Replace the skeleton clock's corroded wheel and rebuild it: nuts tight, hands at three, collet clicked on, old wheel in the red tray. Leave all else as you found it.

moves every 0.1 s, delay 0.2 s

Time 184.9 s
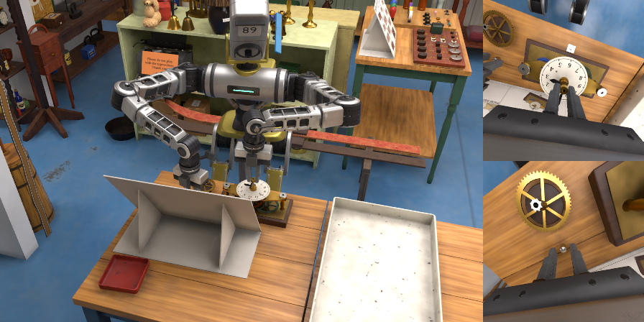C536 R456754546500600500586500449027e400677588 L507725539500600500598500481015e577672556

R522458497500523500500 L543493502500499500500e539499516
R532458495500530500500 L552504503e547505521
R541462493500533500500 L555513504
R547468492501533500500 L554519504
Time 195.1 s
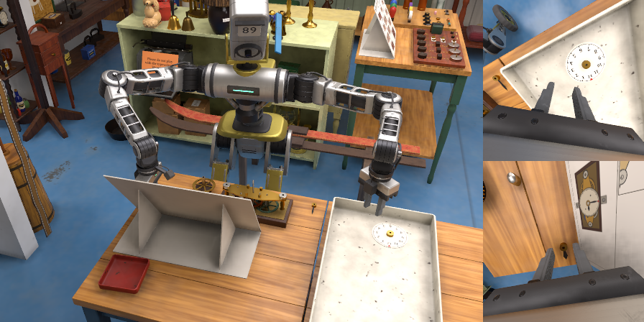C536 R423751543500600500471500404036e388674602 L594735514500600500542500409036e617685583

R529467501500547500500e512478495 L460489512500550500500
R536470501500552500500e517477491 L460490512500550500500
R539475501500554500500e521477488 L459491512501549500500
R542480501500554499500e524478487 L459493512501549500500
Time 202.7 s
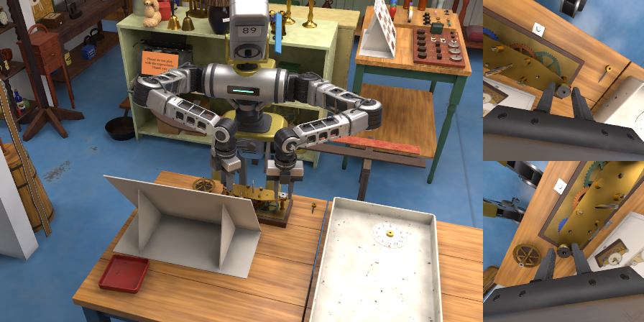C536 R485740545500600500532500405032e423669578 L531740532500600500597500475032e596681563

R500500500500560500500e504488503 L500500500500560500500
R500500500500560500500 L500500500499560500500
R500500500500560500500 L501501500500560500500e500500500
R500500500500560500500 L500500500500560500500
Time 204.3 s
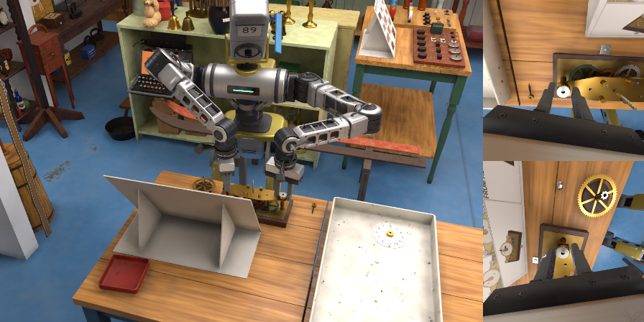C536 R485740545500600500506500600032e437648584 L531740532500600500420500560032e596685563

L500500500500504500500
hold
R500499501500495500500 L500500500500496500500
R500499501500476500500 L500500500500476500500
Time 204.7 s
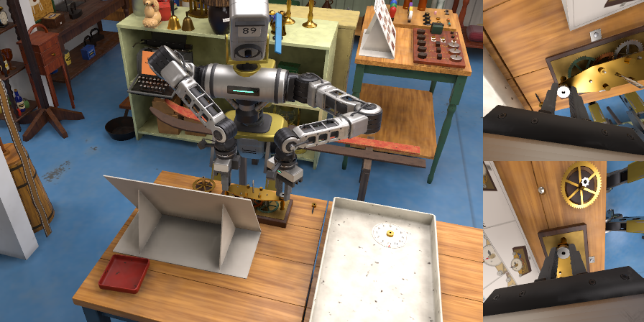C536 R485740545500600500523500597022e437648585 L531740532500600500431500572022e596684563

R500499501500455500500 L500500500500455500500
R500499501500444500500 L500500500500445500500
R500499501500442500500e489511495 L500500500500444500500e500497500
R500499501500442500500 L500500500500443500500
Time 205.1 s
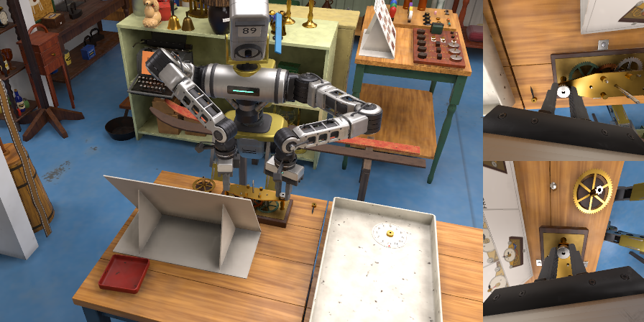C536 R485740545500600500479500598022e433652583 L531740532500600500406500535022e596685563

R500499501500442500500 L500500500500443500500
R500499501500442500500 L500500500500443500500
R500499502500442500500 L500500500500443500500e499495500
R500499502500442500500 L500500500500443500500
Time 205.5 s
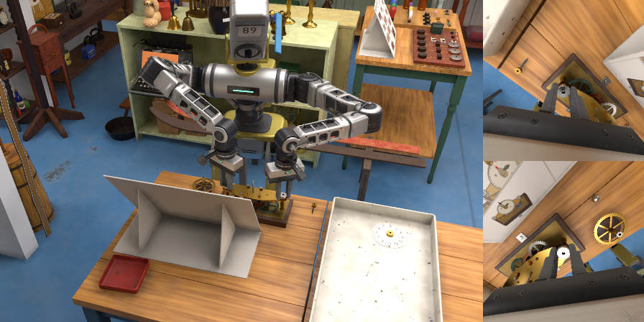C536 R485740545500600500413500550022e429657581 L531740532500600500411500454022e596684563

R500499502500441500500 L499500500500443500500
R500499502500441500500 L499500500500443500500
R500499502500442500500e494510498 L499500500500443500500
R500499502500442500500 L499500500500443500500e499495500
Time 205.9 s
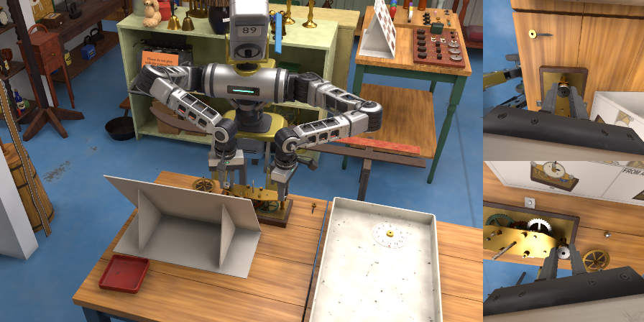C536 R485740545500600500405500467022e425663579 L531740532500600500476500403022e596683563

R500499502500442500500 L499500500500443500500
R500499501500442500500 L499500500500443500500
R499499501500442500500 L499500500500443500500
R499499501500442500500e496508499 L499500499500443500500e499497499
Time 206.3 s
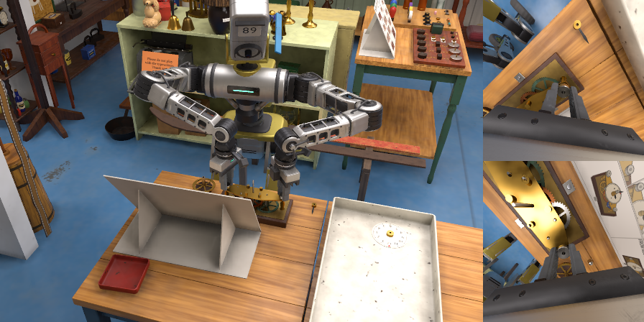C536 R485740545500600500461500408022e423667578 L531740532500600500557500418022e596682563

R499499501500441500500 L499500499500443500500
R499499501500441500500 L500500499500443500500
R499499501500442500500 L500500499500443500500e499496500
R499499501500442500500 L500500499500443500500
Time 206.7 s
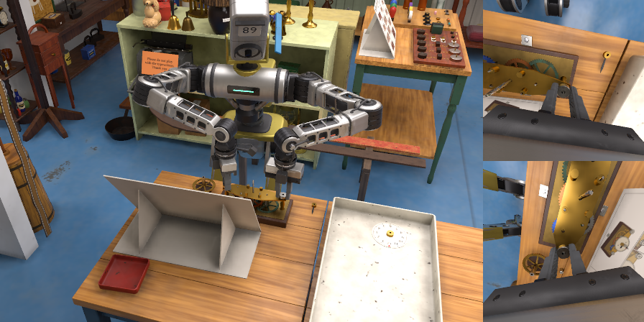C536 R485740545500600500544500410022e422671577 L531740532500600500599500488022e596681563

R499499501500442500500 L500500499500443500500
R500499501500442500500e497505500 L500500499500443500500
R500499501500442500500 L500500499500443500500
R500499501500442500500 L500500499500443500500e498494500
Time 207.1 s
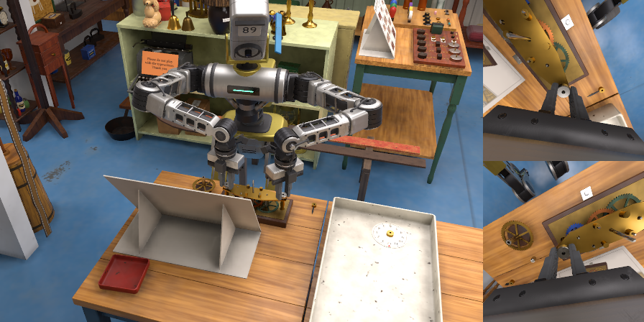C536 R485740545500600500593500463022e421674577 L531740532500600500581500558022e596680563

R500499501500446500500 L500500499500447500500
R500499501500465500500 L500500500500467500500
R500499501500486500500 L500500500500488500500
hold
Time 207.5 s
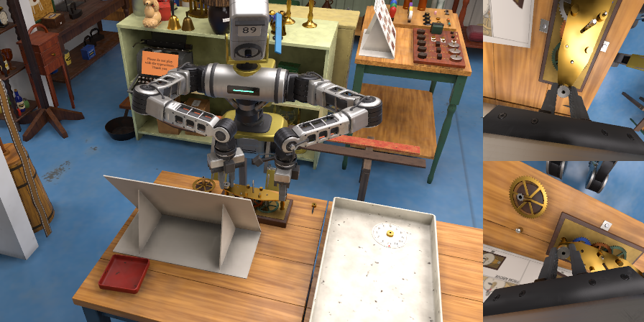C536 R485740545500600500587500548022e421677576 L531740532500600500506500600022e596679563

hold
R500499501500499500510 L500500500500500500510
hold
hold
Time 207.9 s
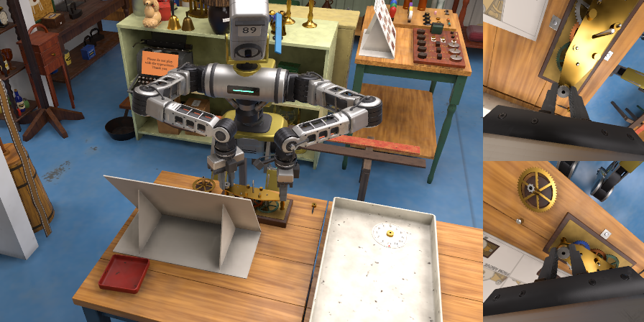C536 R485740545500600500585500553022e421677576 L531740532500600500502500600025e596679563

hold
R500500499500504500500 L500500500500504500500
R500500500500525500500 L500500500500525500500
R500500500500547500500e502492501 L500500500500547500500
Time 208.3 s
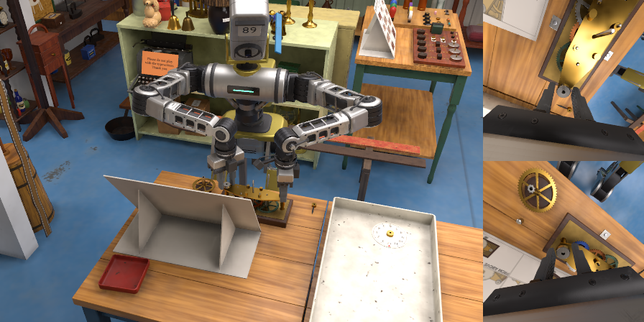C536 R485740545500600500585500553032e421677576 L531740532500600500502500600032e596679563

R500500500500558500500 L500500500500557500500
R500500500500560500500 L500500500500560500500e500500500
R500500500500560500500 L500500500500560500500
R500500500500560500500 L500499500500560500500
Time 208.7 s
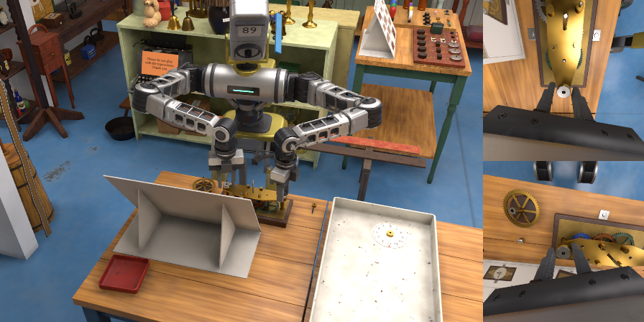C536 R485740545500600500599500487032e421674577 L531740532500600500565500576032e596680563

R500500500500560500500e502490502 L501500500500560500500
R500500500500560500500 L500500500500560500500
R500500500500560500500 L500500500500560500500e498500499
R500500500500560500500 L500500500500560500500
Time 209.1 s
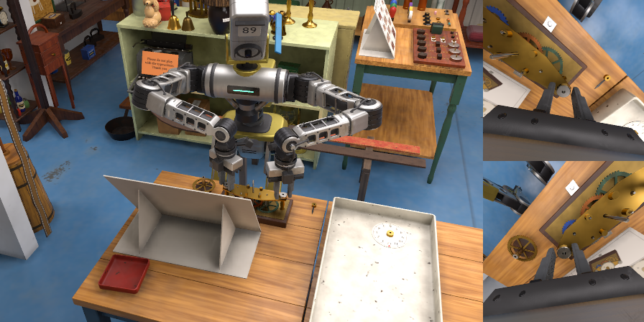C536 R485740545500600500552500415032e422670577 L531740532500600500600500497032e596682563

R500500500500560500500 L500500500500560500500
R500500500500560500500e504487503 L500500500500560500500
R500500500500560500500 L500500500500560500500
R500499500500560500500 L500500500500561500500e500500500
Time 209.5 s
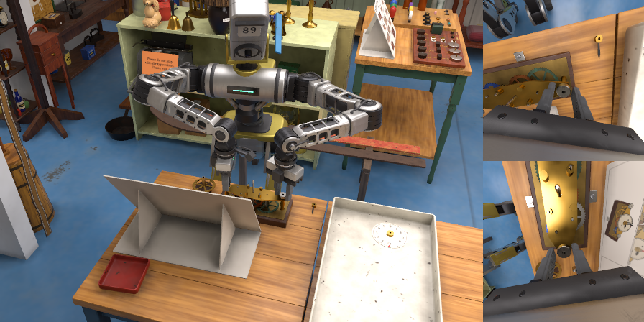C536 R485740545500600500466500406032e424666578 L531740532500600500561500420032e596683563

R500500500500560500500 L500500500499561500500
R500500500500560500500 L499500500499560500500
R500500500500560500500 L500500500500560500500e500501500
R500500500500560500500 L500500500500560500500
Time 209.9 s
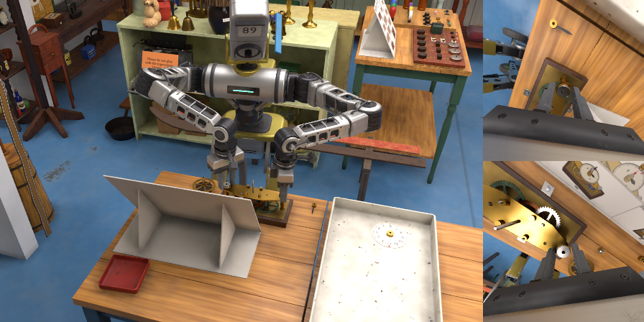C536 R485740545500600500406500467032e426661580 L531740532500600500475500403032e596684563

R500500500500560500500 L500500500500560500500
R500500500500560500500e512484505 L500500500500560500500e500501500
R500500500500560500500 L500500500500560500500
R500499500500560500500 L500500500500560500500
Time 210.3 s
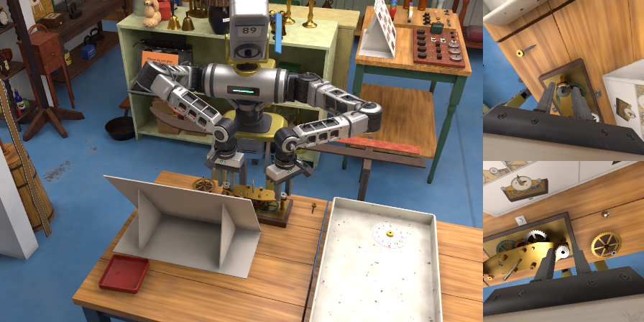C536 R485740545500600500415500553032e430655581 L531740532500600500409500458032e596684563

R500500500501560500500 L500501500500560500500e500500500
R500500500501557500500 L500500499500557500500
R500500500500543500500 L500499500500543500500
R500500500500526500468 L500500500500526500468
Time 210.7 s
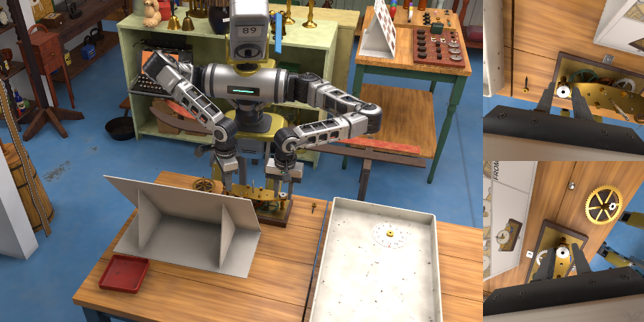C536 R485740545500600500488500599032e435650584 L531740532500600500410500544032e596684563

R500500500500512500500 L500500500499512500500
hold
L500500500500500500500
R500500501500495500500 L500500500500496500500
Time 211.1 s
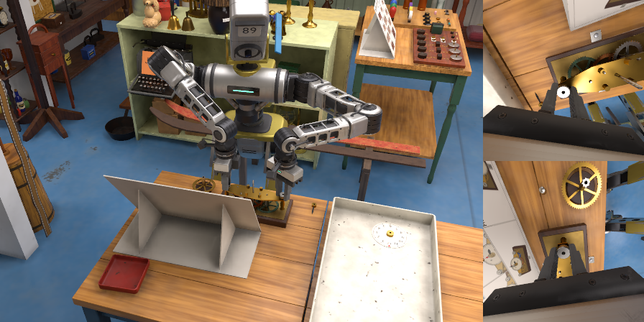C536 R485740545500600500522500597023e437648585 L531740532500600500431500572023e596685563

R500500501500476500500 L500500500500477500500
R500499501500455500500 L500500500500455500500
R500499501500445500500 L500500500500445500500e500498500
R500499501500442500500 L500500500500443500500
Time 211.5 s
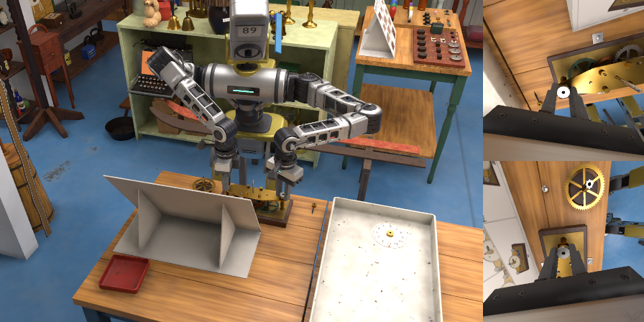C536 R485740545500600500499500600022e435650584 L531740532500600500416500554022e596685563

R500499501500442500500 L500500500500443500500e499495500
R500499501500442500500 L500500501500443500500
R500499501500442500500 L500500501500443500500
R500499502500442500500 L499500500500443500500
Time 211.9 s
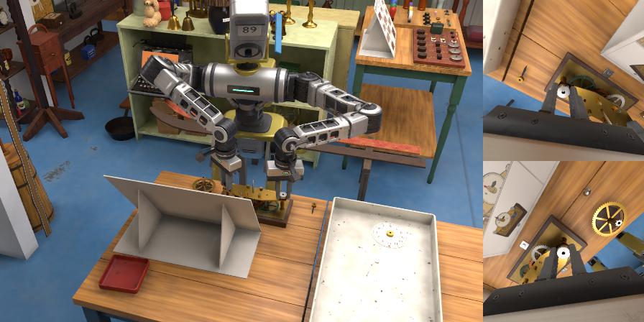C536 R485740545500600500425500566022e429656581 L531740532500600500404500473022e596684563

R500499502500442500500e493511497 L499500500500444500500e500497500
R500499502500442500500 L499500500500444500500
R500499502500442500500 L499500500500443500500
R500499502500442500500 L499500500500443500500e500498500
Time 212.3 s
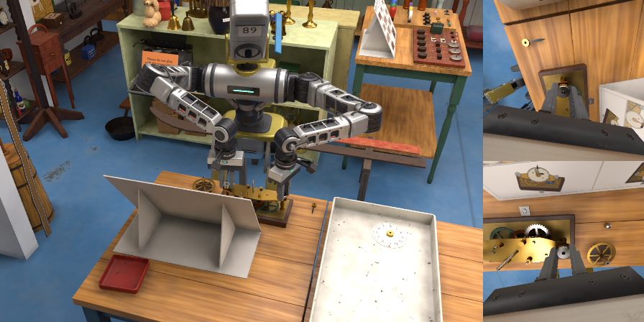C536 R485740545500600500401500488022e426661580 L531740532500600500456500410022e596683563

R500499502500442500500 L499500500500443500500
R500499502500442500500 L499500500500443500500
R500499501500442500500 L499500499499443500500e499496500
R499499501500442500500 L499500499499443500500
